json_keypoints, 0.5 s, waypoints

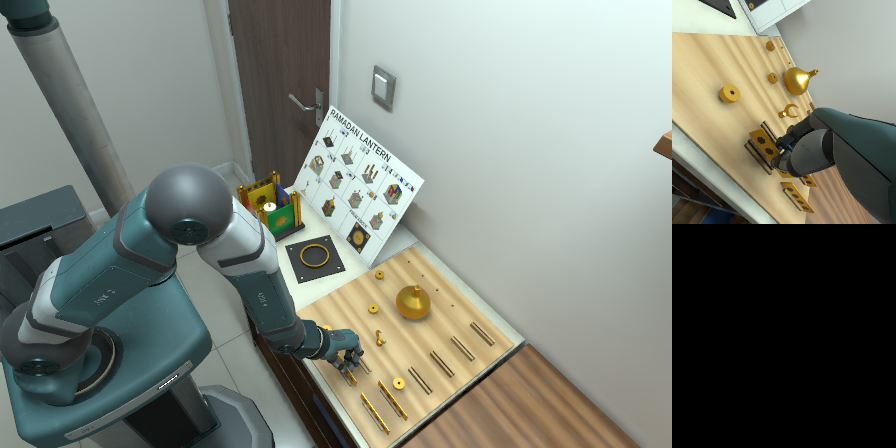R 262 424 50, 31 -1 -95, 5 100 0, 0, tips 15 41 124, 24 55 126, 6 55 125. Base. Camera 546 151 943, -53 43 -73, 60 80 3
{"arm": {"points": [225.0, 425.8, 164.2, 261.7, 414.4, 50.1, 262.7, 434.4, 50.1], "thumb": [15.3, 40.9, 124.4], "index": [23.9, 55.0, 125.6], "middle": [6.5, 54.7, 125.3]}, "base": [0.0, 0.0, 0.000]}

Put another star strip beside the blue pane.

{"arm": {"points": [206.1, 482.0, 236.4, 244.3, 469.2, 123.0, 243.3, 489.2, 122.1], "thumb": [16.1, 51.2, 120.4], "index": [22.9, 49.0, 123.6], "middle": [5.6, 50.2, 123.1]}, "base": [-0.1, 0.0, 0.000]}
